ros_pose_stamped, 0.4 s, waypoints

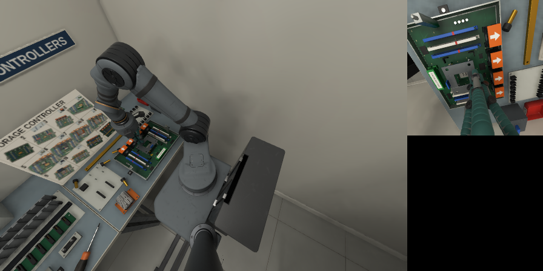R 470 -34 66, -1 0 -100, 87 50 -1, 5. Base. Camera -27 110 752, 25 -44 -86, -87 -49 0
pose: {position: {x: 0.4702, y: -0.0335, z: 0.0661}, orientation: {x: -0.500, y: -0.866, z: 0.003, w: 0.006}}
gripper: {position: 0.0049}
base: {forward: 0.0000, left: 0.0000, turn_left: 0.000}

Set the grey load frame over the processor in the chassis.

pose: {position: {x: 0.4701, y: -0.0326, z: 0.0531}, orientation: {x: -0.499, y: -0.866, z: 0.003, w: 0.004}}
gripper: {position: 0.0002}
base: {forward: 0.0001, left: -0.0003, turn_left: 0.000}
